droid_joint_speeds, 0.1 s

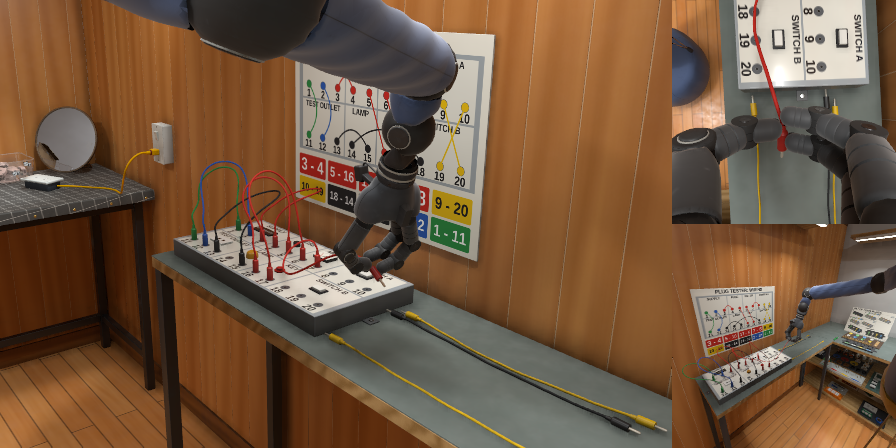R joints 67 43 -83 81 -65 2 120, 833 -232 131, 1 36 -93, 100 6 4, 0, tips 0 -14 159, 15 6 160, -15 12 160. Torso joints 929. Base. Camera 244 -1148 546, 47 83 -30, 87 -49 1

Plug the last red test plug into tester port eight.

[-0.46, 0.29, 0.46, 0.44, 0.58, 0.14, 0.65, 1.00, 0.000, 0.016, -0.007, 0.000, 0.000, 0.000, 0.000, 0.000, 0.000, 0.001, 0.000, 0.000, 0.00]
